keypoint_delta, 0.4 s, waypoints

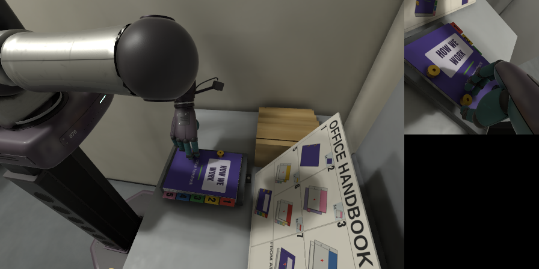R -92 520 432, 0 100 0, -6 0 -100, 26, tips 15 27 124, 24 67 125, 6 67 125, -10 40 66, -21 39 59. Base. Camera 586, -10 72 68, 99 13 0

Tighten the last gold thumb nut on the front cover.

R500504500499501489501501513t500504500i500493500m500491500l500500500
